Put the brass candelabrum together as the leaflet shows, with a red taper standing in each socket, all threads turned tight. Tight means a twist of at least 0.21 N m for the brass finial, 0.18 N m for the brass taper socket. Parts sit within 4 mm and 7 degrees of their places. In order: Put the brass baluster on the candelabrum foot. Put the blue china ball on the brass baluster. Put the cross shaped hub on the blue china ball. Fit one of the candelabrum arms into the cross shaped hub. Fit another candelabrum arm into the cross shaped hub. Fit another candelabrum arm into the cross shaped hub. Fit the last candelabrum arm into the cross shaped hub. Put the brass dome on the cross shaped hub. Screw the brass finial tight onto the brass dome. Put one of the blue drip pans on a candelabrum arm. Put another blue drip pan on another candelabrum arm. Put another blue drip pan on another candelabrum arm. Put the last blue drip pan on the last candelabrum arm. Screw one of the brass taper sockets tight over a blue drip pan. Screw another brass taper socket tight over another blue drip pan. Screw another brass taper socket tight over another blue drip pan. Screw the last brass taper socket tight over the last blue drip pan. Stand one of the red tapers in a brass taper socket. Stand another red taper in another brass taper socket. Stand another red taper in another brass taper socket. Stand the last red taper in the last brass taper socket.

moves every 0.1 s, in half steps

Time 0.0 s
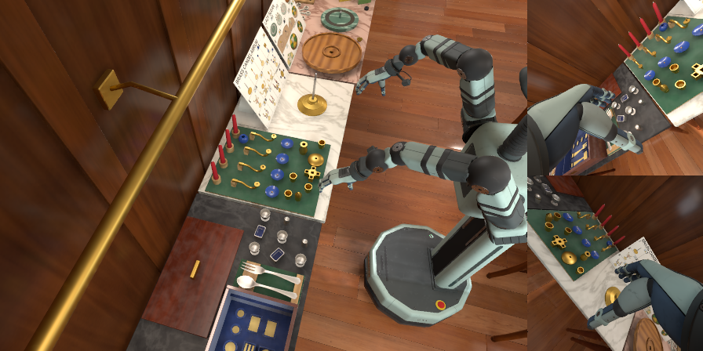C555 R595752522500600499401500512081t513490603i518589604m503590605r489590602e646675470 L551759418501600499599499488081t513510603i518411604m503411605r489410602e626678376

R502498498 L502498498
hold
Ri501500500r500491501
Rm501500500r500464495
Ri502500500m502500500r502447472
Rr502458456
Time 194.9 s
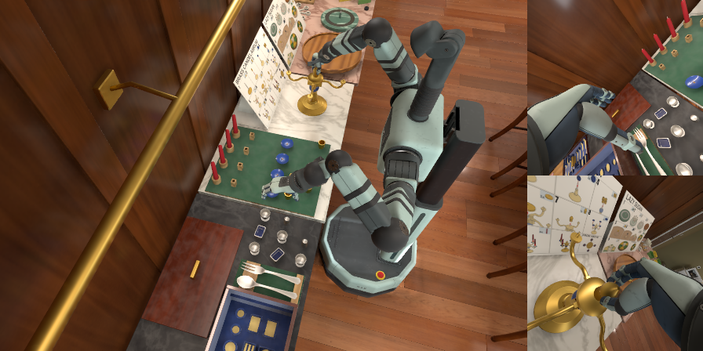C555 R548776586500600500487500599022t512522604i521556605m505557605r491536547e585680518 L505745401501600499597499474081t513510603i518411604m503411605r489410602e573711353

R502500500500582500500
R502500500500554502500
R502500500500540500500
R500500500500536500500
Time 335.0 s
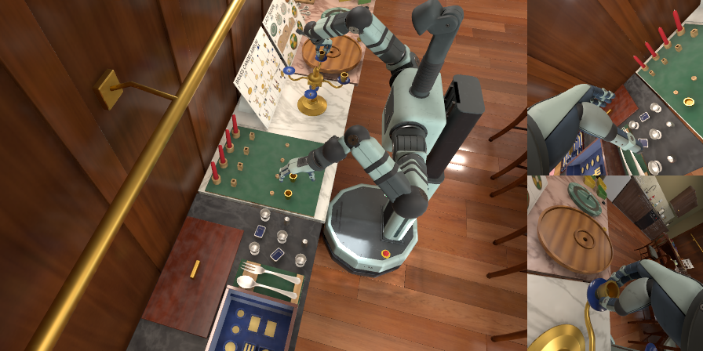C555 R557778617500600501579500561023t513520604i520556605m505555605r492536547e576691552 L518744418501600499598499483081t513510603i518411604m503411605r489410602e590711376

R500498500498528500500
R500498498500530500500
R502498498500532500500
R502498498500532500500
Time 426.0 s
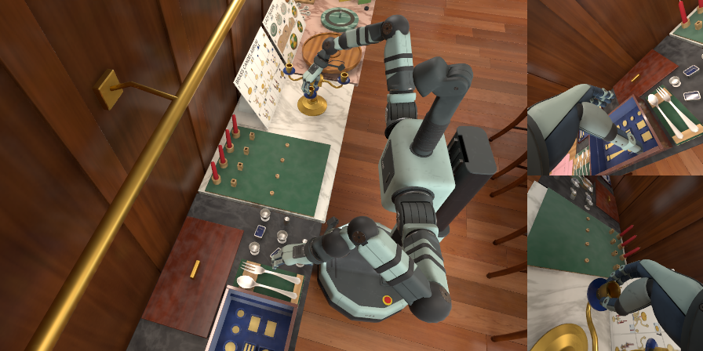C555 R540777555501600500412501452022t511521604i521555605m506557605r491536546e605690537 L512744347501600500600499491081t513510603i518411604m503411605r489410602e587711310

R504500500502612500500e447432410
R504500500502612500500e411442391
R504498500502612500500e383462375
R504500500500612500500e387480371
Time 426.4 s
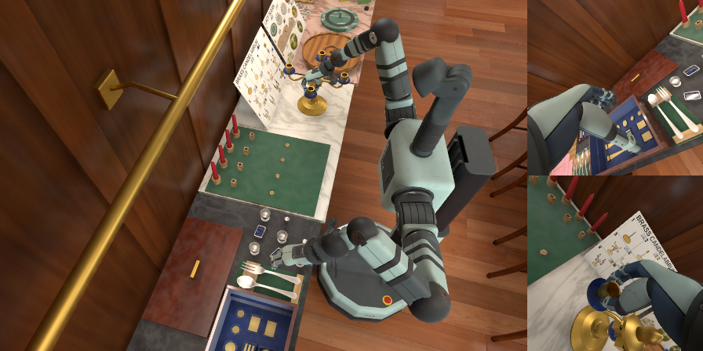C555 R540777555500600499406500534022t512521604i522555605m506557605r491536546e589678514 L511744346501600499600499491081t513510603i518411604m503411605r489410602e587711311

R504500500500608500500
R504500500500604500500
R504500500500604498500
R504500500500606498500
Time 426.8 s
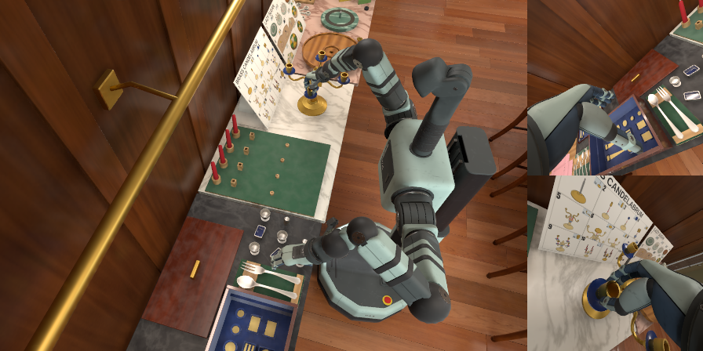C555 R540777555500600499459501591022t512521604i522556605m506557605r491536546e572679490 L512744346501600500600499491081t513510603i518411604m503411605r489410602e587711310

R504500500500608500500
R504500502500610500500
R504500502500612500500
R502498502500614500500t505529489i496485495
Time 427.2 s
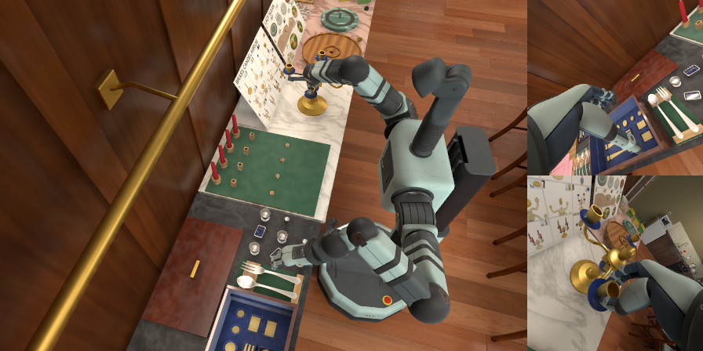C555 R540778555500600500540500592022t512521604i522556605m506557605r491536546e562687480 L512745346501600500600499491081t513510603i518411604m503411605r489410602e587711310

R502500502500614500500
R502500500500612500500
R504500500500612500500
R504500500500612500500
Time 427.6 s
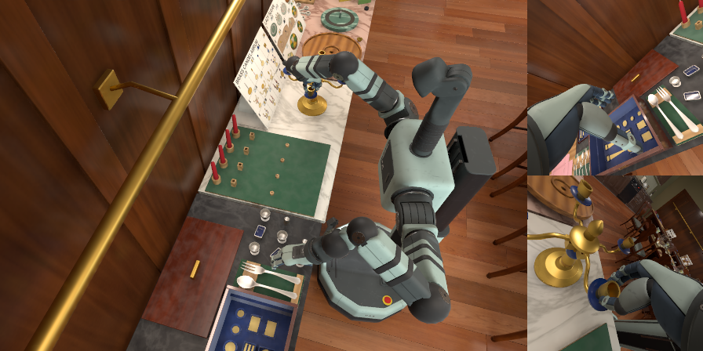C555 R540778555500600501595500530023t514521604i520556605m506556605r491536546e557693494 L512744346501600500600499491081t513510603i518411604m503411605r489410602e587712310

R502500500500612500500
R502500502500612500500
R504500502500612502500
R504500500500612502500
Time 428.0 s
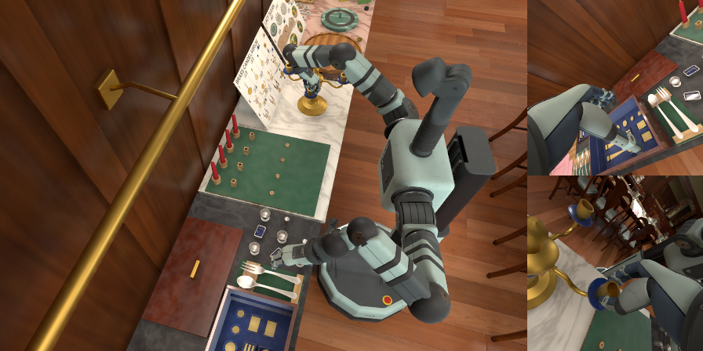C555 R540778555501600502585501448023t514521604i520556605m505556605r491536546e559700514 L512744346501600500600499491081t513510603i518411604m503411605r489410602e587712310

R502500500498612502500
R502500500498610502500t502529489
R502498500500596500500
R502498500500578500500
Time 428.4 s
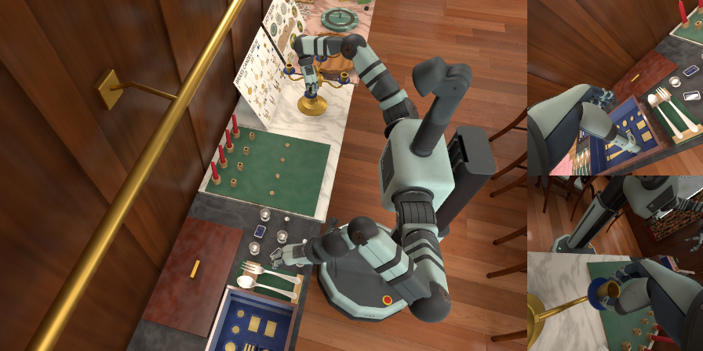C555 R540777556501600501525501403023t513521604i520556605m505556605r491536546e571705533 L512744347501600500600499491081t513510603i518411604m503411605r489410602e587712310

R502498500500550500500
hold
hold
Rt502526490i498486495m499486494
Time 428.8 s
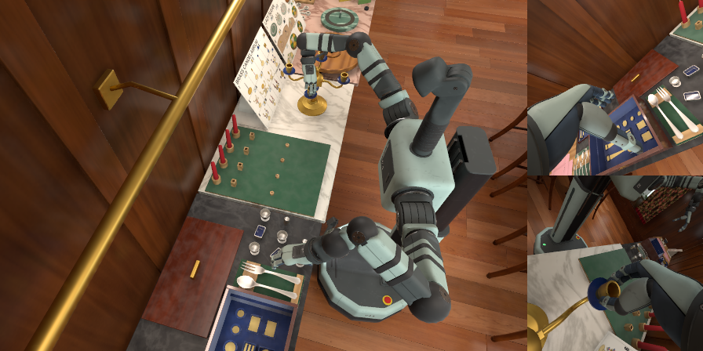C555 R540777556501600501510501401023t513521604i520556605m505557605r491536546e577707538 L512744346501600500600499491081t513510603i518411604m503411605r489410602e587711310

R504498500500498500500t501512497i499493498m500494498
Rt500499500i500501500m501500500
Rm501501500
Ri500501500
Rt500500499m500501500
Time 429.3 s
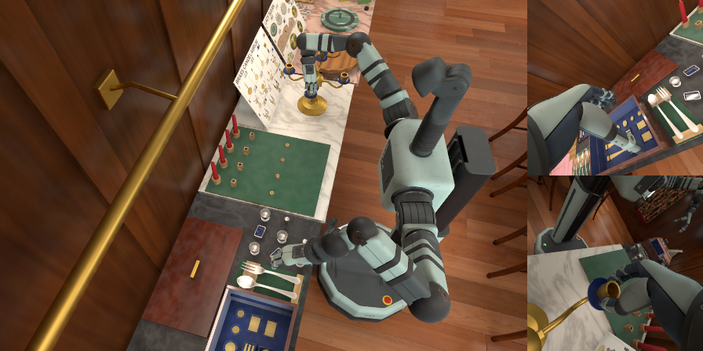C555 R540777556501600501511501401027t513519604i521559605m506559606r491536546e577707538 L512744346501600500600499491081t513510603i518411604m503411605r489410602e587711310

R502500498t500499500i500501500m500501500
R502500498500498500500t500495500i499505500m500505500r500499501
R502498500500494500500t500491500i499509500m500509499r500499504
R502498500500482500500t500493500i500507500m500507499r500499504
R502500498500444502500t500497500m500503500r500499505
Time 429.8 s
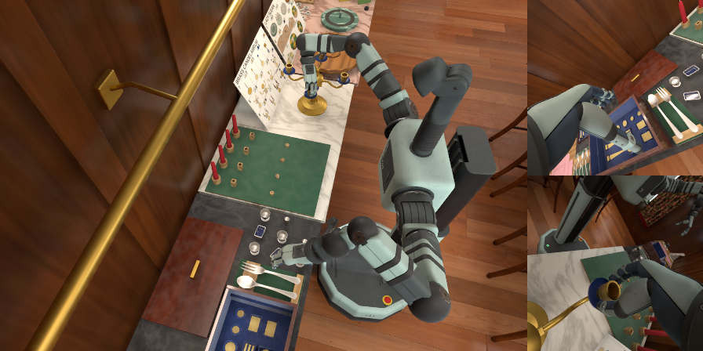C555 R540777556501600501517501401042t513512604i520566605m506567605r491535550e575706536 L512744347501600500600499491081t513510603i518411604m503411605r489410602e587711310

R502500498500406502500r500499504
R500498496500390500500r500499504
R502496496500388500500r500499503
R504498498500388500500
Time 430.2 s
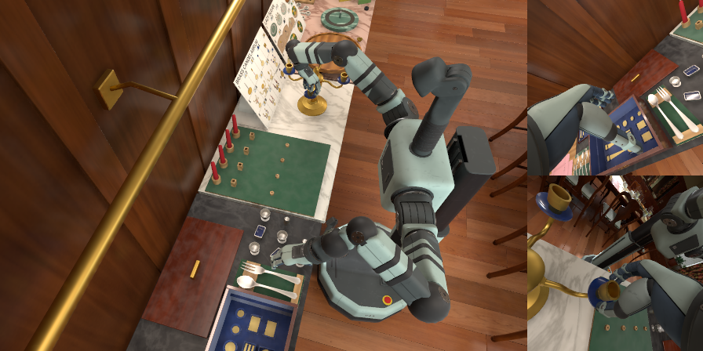C555 R540778555501600501581500442043t513512604i520567605m506567605r491534555e561702519 L511745346501600499600499491081t513510603i518411604m503411605r489410602e587711310

R504498500500388500500
R502498500500388500500
R502498500502388500500
R502498500502388502500
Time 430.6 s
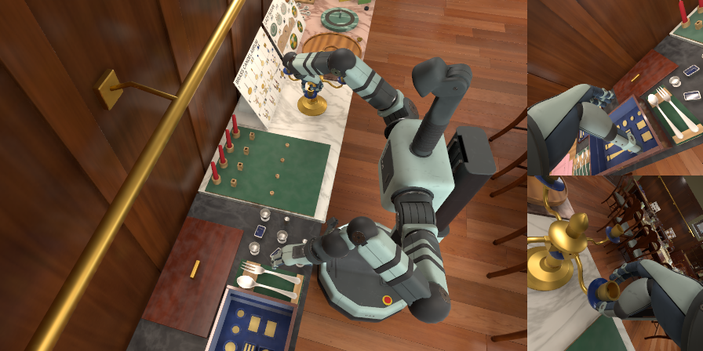C555 R540778555501600501597499523043t513512604i520567605m506567605r491533555e557695499 L512744346501600500600499491081t513510603i518411604m503411605r489410602e587711310

R502498500500388500500
R502498502500388500500
R502500502500388500500
R502500502500388500500e530470462
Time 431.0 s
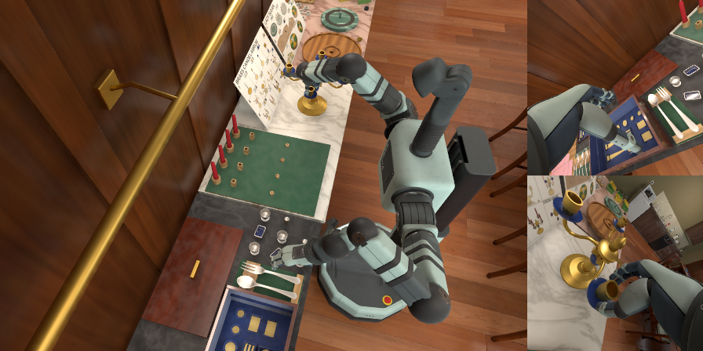C555 R540777555500600500547500589043t513512604i520567605m506567605r491533555e561687483 L512744346501600500600499491081t513510603i518411604m503411605r489410602e587711310

R502500502500388502500
R500500502500388502500
R502500504500388500500
R502500504500388500500e536478564
